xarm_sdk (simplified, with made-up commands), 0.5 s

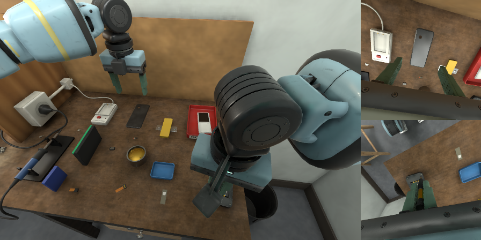R 375 -46 89, -1 1 -100, 21 98 0, 12. L 641 226 116, -1 0 -100, 1 -100 0, 76. Base. Head 8 45. Camera 236 11 409, 70 10 -71, 14 -99 0
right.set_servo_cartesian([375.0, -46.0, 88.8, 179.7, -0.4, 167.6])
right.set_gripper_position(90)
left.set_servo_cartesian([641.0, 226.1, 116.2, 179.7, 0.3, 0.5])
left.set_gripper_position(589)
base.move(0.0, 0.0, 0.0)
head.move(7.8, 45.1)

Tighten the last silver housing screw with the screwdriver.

right.set_servo_cartesian([375.2, -45.9, 88.9, 179.5, -0.1, 228.3])
right.set_gripper_position(0)
left.set_servo_cartesian([641.2, 225.9, 117.0, 179.7, 0.3, 0.5])
